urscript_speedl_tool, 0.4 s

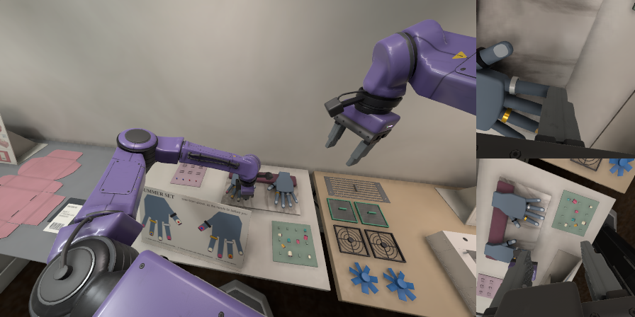R 266 283 293, 0 100 -1, 37 -1 -93, 60. L 35 630 362, -1 100 1, 0 1 -100, 0. Base. Camera 705, 0 73 69, 100 0 0

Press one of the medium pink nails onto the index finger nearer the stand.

speedl(in_tool([0.000, 0.000, 0.000, 0.00, 0.00, 0.00]), a=5) # right
rq_move(92) # right
speedl(in_tool([0.000, 0.000, 0.019, 0.00, 0.00, 0.00]), a=5) # left
rq_move(254) # left
set_base([0.000, 0.000, 0.000])
